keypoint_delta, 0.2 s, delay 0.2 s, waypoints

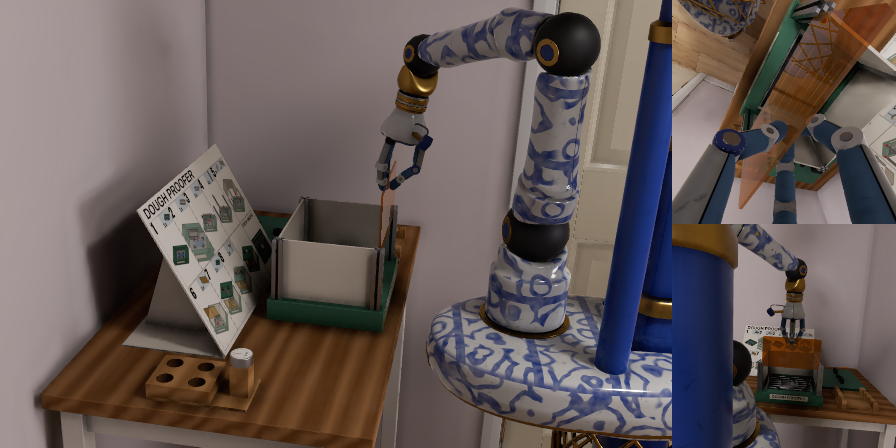R 125 510 1531, -18 98 3, -97 -18 17, 8, tips 0 -5 146, 13 9 148, -13 9 148. Base. Camera 767, 1 36 93, 100 -4 0

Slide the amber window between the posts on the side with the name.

R500550500492499501508501499t500519489i492485493m508485493 B500499500
